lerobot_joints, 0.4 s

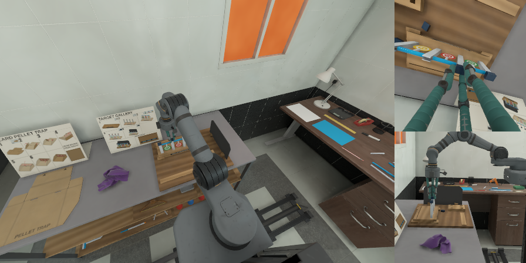R joints -8 -3 58 72 -15 58 -65, 670 111 167, 0 0 -100, -87 49 0, 25. Torso joints 885. Base. Camera 15 142 919, 64 -23 -73, -34 -94 0
{"j1.pos": -7.7, "j2.pos": -3.5, "j3.pos": 57.8, "j4.pos": 72.3, "j5.pos": -15.5, "j6.pos": 58.3, "j7.pos": -65.4, "grip.pos": 20, "t1.pos": 885.4, "forward.pos": 0.0, "left.pos": 0.0, "turn_left.pos": 0.0}

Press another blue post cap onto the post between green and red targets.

{"j1.pos": -7.7, "j2.pos": -3.5, "j3.pos": 58.6, "j4.pos": 72.6, "j5.pos": -15.1, "j6.pos": 57.0, "j7.pos": -64.9, "grip.pos": 0, "t1.pos": 885.3, "forward.pos": 0.0, "left.pos": 0.0, "turn_left.pos": 0.0}
